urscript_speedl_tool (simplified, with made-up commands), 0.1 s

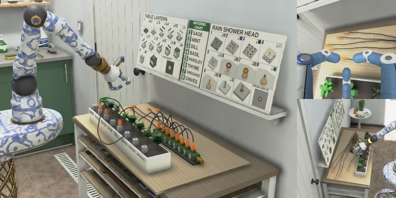R -124 542 1909, 54 63 55, 12 60 -80, 30, tips 0 -23 133, 20 12 133, -20 12 132. Base. Camera 1623, 0 31 95, 100 0 0

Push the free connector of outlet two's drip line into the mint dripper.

speedl(in_tool([-0.064, -0.019, 0.157, -0.43, -0.29, 0.45]), a=5)
rq_move(200)
set_thumb([0.000, 0.000, 0.000])
set_index([0.000, 0.000, 0.000])
set_middle([0.000, 0.000, 0.000])
set_base([0.000, 0.000, 0.00])
